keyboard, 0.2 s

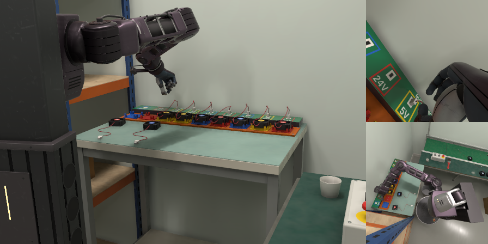R -69 287 1540, 27 96 -6, 35 -4 93, 9, tips 15 24 91, 15 55 92, 5 37 62, -8 34 55, -18 33 50. Base. Camera 379, -1 25 97, 100 3 0

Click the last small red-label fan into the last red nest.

> a19 r7 s13 i1 q3 j7
